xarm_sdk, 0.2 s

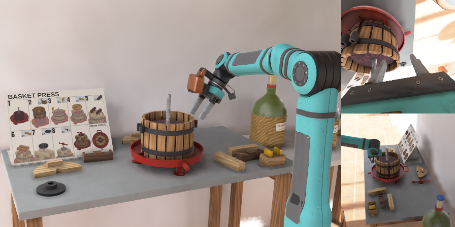R 631 -30 237, 9 55 -83, -99 14 -1, 64. Base. Camera -640 972 660, 80 -55 -26, -56 -83 4
arm.set_servo_cartesian([631.3, -30.2, 236.6, -179.2, 33.9, -97.9])
arm.set_gripper_position(496)
base.move(0.0, 0.0, 0.0)

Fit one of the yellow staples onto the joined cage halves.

arm.set_servo_cartesian([608.9, -104.0, 215.6, -179.7, 21.6, -98.1])
base.move(0.0, 0.2, 0.0)
